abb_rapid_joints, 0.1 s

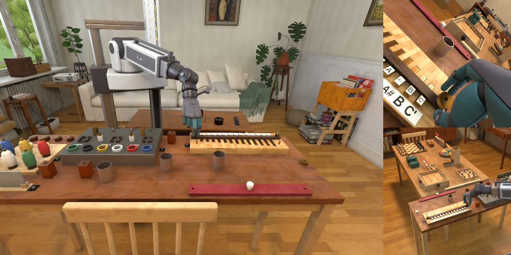R joints -26 80 27 -27 -52 48, 624 215 67, -2 -1 -100, 98 -19 -2, 35, tips 15 22 122, 24 72 123, 6 73 122, -8 30 71, -18 31 64. Torso joints 706. Base. Camera 1284 -46 426, -84 31 -44, 34 94 2
MoveAbsJ [-26.3,79.9,27.3,-27.4,-52.5,48.4], vmax, fine, tool0;
g_MoveTo 35.1;
Set_thumb [15.4,22.3,122.3];
Set_index [23.9,71.9,122.7];
Set_middle [5.8,73.1,122.4];
Set_ring [-8.3,29.7,71.0];
Set_little [-18.1,30.7,64.2];
Set_torso [705.7];
Set_base [0.0,0.0,0.0];

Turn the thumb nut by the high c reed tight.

MoveAbsJ [-20.6,79.5,12.1,-5.2,-42.2,7.5], vmax, fine, tool0;
g_MoveTo 34.9;
Set_thumb [15.4,21.9,121.8];
Set_index [24.4,72.2,122.3];
Set_middle [5.8,72.7,122.3];
Set_ring [-8.7,31.4,75.0];
Set_little [-18.0,31.9,68.3];
Set_base [-0.2,-0.1,0.0];
